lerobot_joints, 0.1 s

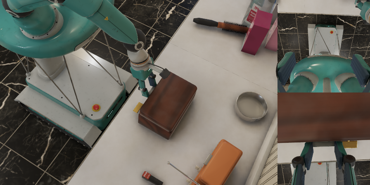R joints -8 42 110 -61 25 61, 538 -144 92, 29 0 -96, -1 -100 0, 40. L joints -35 25 79 -16 88 37, 438 35 401, 0 0 -100, 0 -100 0, 96. Torso joints 507. Camera 795 -694 1091, -24 44 -86, 86 52 3
{"right_j1.pos": -7.5, "right_j2.pos": 41.9, "right_j3.pos": 110.4, "right_j4.pos": -61.1, "right_j5.pos": 24.8, "right_j6.pos": 61.1, "right_grip.pos": 42, "left_j1.pos": -35.1, "left_j2.pos": 25.3, "left_j3.pos": 78.6, "left_j4.pos": -16.3, "left_j5.pos": 88.0, "left_j6.pos": 37.4, "left_grip.pos": 100, "t1.pos": 507.1}

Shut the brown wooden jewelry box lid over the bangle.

{"right_j1.pos": -7.5, "right_j2.pos": 42.1, "right_j3.pos": 110.8, "right_j4.pos": -62.4, "right_j5.pos": 24.5, "right_j6.pos": 62.4, "right_grip.pos": 35, "left_j1.pos": -35.1, "left_j2.pos": 25.3, "left_j3.pos": 78.6, "left_j4.pos": -16.3, "left_j5.pos": 88.0, "left_j6.pos": 37.4, "left_grip.pos": 100, "t1.pos": 507.1}
